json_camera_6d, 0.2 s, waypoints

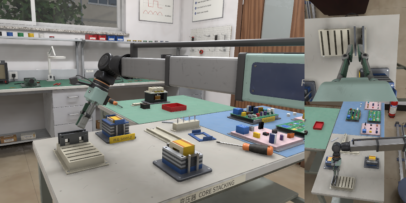R -248 75 868, -44 89 -9, -52 -17 83, 14. Base. Camera 343, 2 -98 -19
{"arm": {"position": [-0.248, 0.075, 0.868], "rotation": [-0.729, -0.416, -0.543, -0.524, -0.171, 0.834], "gripper": 0.014}, "base": [0.000, 0.000, 0.000]}

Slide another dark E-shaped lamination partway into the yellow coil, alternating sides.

{"arm": {"position": [-0.248, 0.089, 0.871], "rotation": [-0.726, -0.417, -0.547, -0.524, -0.180, 0.833], "gripper": 0.014}, "base": [0.000, 0.000, 0.000]}
